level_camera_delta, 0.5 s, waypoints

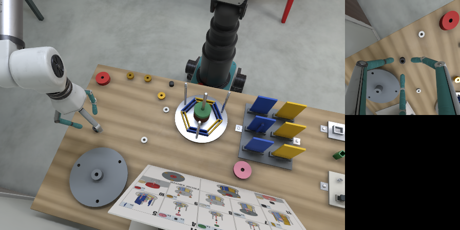R -280 673 281, 0 100 0, 94 0 33, 58, tips 0 -36 199, 31 18 200, -31 18 200. Camera 738, -3 91 41, 100 3 0

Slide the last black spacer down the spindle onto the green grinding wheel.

R501531500500500500482t500508500i492495500m510494500
